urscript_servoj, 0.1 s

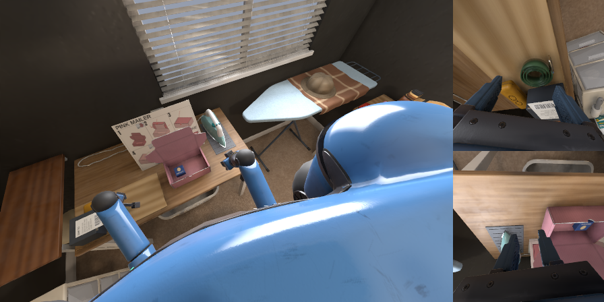R joints 0 -19 131 7 -83 -12, 415 -190 154, 49 12 -87, -23 97 0, 36. L joints 15 -5 112 -15 -89 40, 440 373 105, 23 33 -92, -84 55 -1, 94. Torso joints 710. Base. Camera 91 -30 861, 46 -23 -86, -44 -90 0
servoj([0.0025, -0.3272, 2.2936, 0.1192, -1.4540, -0.2164]) # right
rq_move(157) # right
servoj([0.2660, -0.0838, 1.9593, -0.2578, -1.5547, 0.6906]) # left
rq_move(1) # left
set_torso([0.710])
set_base([0.000, 0.000, 0.0000])

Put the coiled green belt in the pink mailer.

servoj([0.0035, -0.3273, 2.2935, 0.1195, -1.4539, -0.2173]) # right
servoj([0.3179, -0.0705, 1.9327, -0.2693, -1.5520, 0.7071]) # left
set_base([0.000, 0.000, -0.0003])
